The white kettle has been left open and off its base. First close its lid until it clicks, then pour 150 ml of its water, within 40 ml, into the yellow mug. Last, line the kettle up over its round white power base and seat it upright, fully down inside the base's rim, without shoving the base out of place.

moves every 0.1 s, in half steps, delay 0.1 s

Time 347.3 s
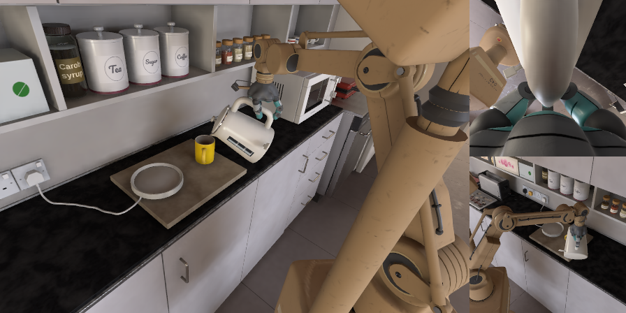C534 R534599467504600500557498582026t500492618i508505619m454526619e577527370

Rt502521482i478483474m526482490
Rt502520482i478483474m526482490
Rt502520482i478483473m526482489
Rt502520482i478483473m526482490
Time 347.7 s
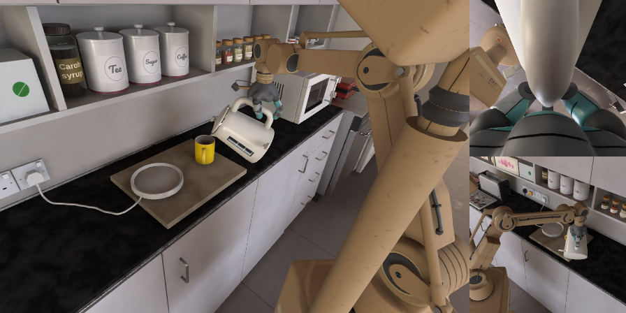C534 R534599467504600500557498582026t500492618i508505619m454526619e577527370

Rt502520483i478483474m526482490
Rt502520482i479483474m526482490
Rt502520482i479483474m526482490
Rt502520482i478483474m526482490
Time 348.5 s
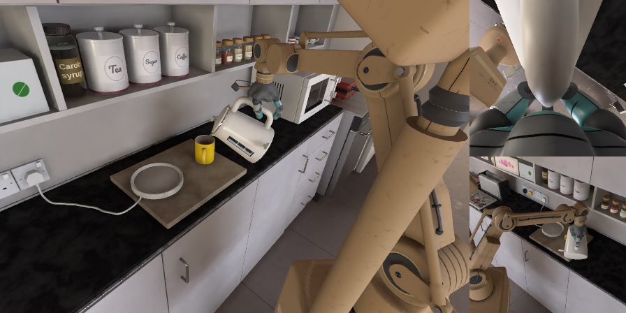C534 R534599467504600500557498582026t500492618i508505619m454526619e577527370

Rt502520482i479483474m525482490
Rt502520482i479483474m525482490
Rt502520482i479483474m525482490
Rt502520482i479483474m525482490
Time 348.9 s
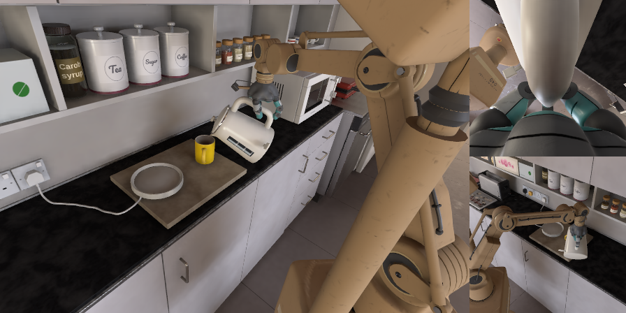C534 R534599467504600500557498582026t500492618i508505619m454526619e577527370

Rt502520482i479483474m525482490
Rt502520482i479483474m525482490
Rt502520482i479483474m525482490
Rt502520482i479483474m525482490
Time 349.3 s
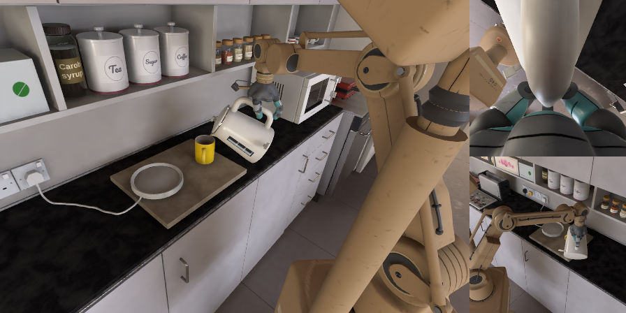C534 R534599467504600500557498582026t500492618i508505619m454526619e577527370

Rt502520482i479482474m525482490
Rt502520482i479482474m525482490
Rt503520482i479482474m524482490
Rt503520482i479482474m524482490
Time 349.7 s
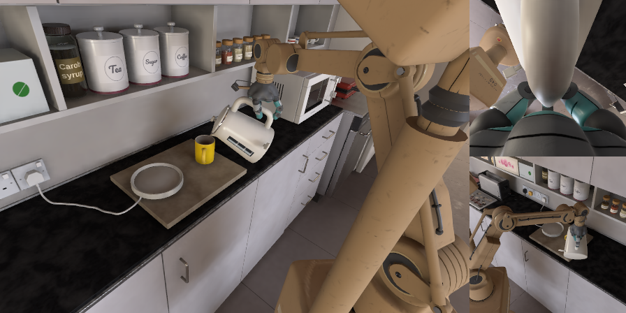C534 R534599467504600500557498582026t500492618i508505619m454526619e577527370

R494480499500500496500t503520483i479482474m524482491
R485470499500500487500t503520483i479482474m524482491
R479466498498500481500t503520483i479482474m524482491
R479466498498500481500t503520482i479482474m524482491
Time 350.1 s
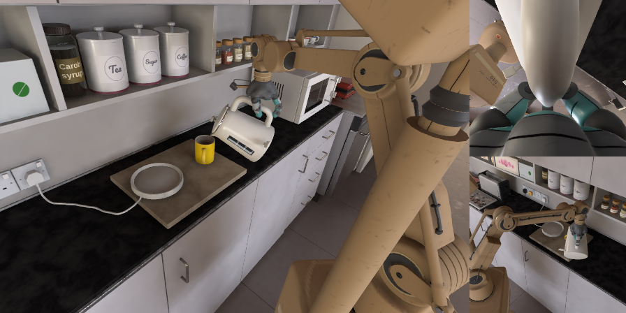C534 R533597467510600499557495582026t500492618i508505619m454526619e575529370

R485472499499500488500t503521482i479482474m524483491
Rt503520482i479482474m524483491
Rt503520482i479482474m524483491
Rt503520482i479482474m524483491
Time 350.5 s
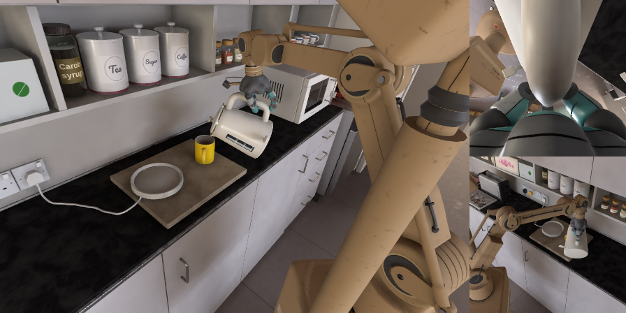C534 R529593468520598498556490582026t500492618i508505619m454526619e571532373

Rt503520482i479482474m524483491
Rt503520482i479482474m523483491
Rt503520482i479482474m523483491
Rt503520482i479482474m523483491
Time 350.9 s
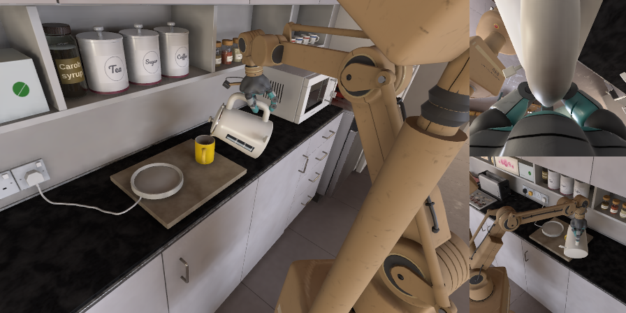C534 R530594468519598498556490582026t500492618i508505619m454526619e571532373

Rt503520482i479482474m523483491
Rt503520482i479482474m523483491
R499486497500500500500t503520482i479482474m523483491
R492478498500500487500t503520482i479482474m523483491
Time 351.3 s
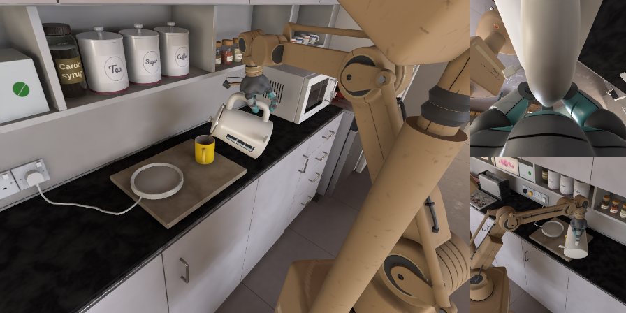C534 R530594468519598498556490582026t500492618i508505619m454526619e571532373

R483470498498500477500t503520482i479481474m523483491
R483476498498500481500t503520482i479481473m523483491
Rt503520482i479481473m522483491
Rt503520482i479481473m522483491
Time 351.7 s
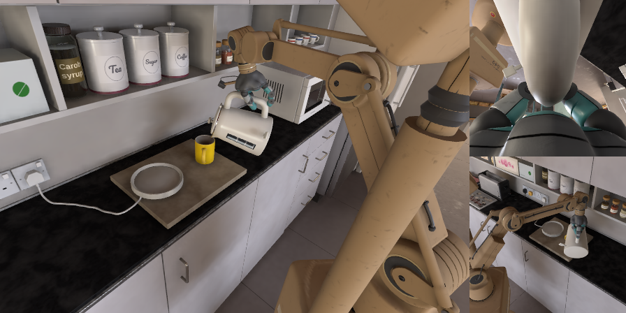C534 R527591468531595497554484582025t500492618i508505619m455526619e567536375

Rt503520482i479481473m522484491
Rt503520482i479481473m521484491
Rt504520482i479481473m521484491
R501488498t504520482i479481473m521484491
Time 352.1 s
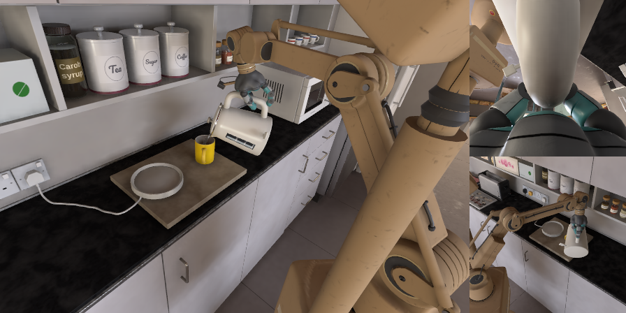C534 R527591468532595497554484582025t500492618i508505619m455526619e566536375

Rt504520482i479481473m521484491
Rt504520482i480481473m521484491
Rt504520482i480481473m521484491
Rt504520482i480481473m521484491
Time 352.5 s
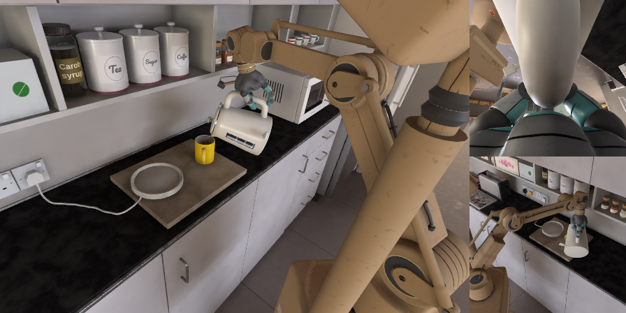C534 R527591468532595497554484582025t500492618i508505619m455526619e566536376

Rt504520482i480481474m520484492
Rt504520482i480481474m520484492
Rt504520482i480481474m520484492
Rt504520482i480481474m520484492
